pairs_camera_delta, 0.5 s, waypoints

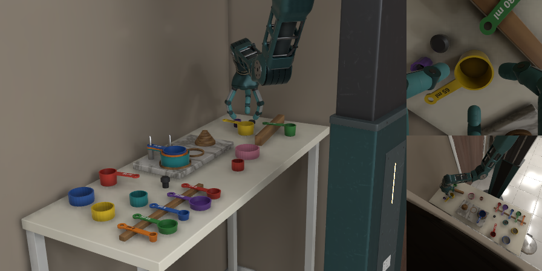R 146 -76 1870, 3 95 31, -22 31 -92, 67, tips 0 -42 152, 36 21 152, -36 21 152. Base. Camera 590, -3 -95 -31

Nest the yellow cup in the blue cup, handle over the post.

position x=+0 y=+2 z=+1 rotation rx=-0.2 ry=-8.6 rz=-3.0 grip=-1 thumb thumb_x=+0 thumb_y=+0 thumb_z=+0 index index_x=+0 index_y=+0 index_z=+0 middle middle_x=+0 middle_y=-1 middle_z=+0
